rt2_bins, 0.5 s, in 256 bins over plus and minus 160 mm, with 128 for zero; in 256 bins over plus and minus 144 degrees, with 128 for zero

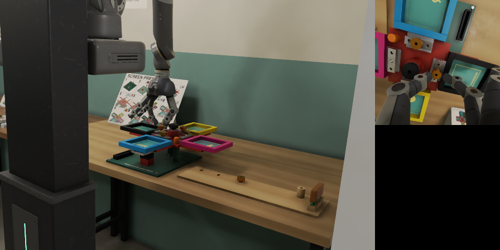R 534 175 942, 0 0 -100, -21 98 0, 24, tips 0 -25 176, 30 122 159, 0 22 178, -30 119 162. Base. Camera -595 -775 1267, 79 57 -22, 59 -80 5

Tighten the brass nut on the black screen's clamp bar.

0 127 126 126 128 128 183 232 128 133 128 128 127 129 128 123 128 128 128 128 128 128 128
